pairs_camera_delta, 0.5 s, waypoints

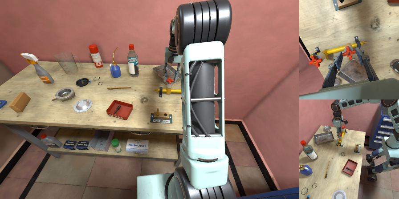R 127 -131 750, 0 68 73, -100 -5 5, 51. Camera 590, 0 -68 -73

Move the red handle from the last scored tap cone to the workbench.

position x=+0 y=-14 z=-18 grip=-9
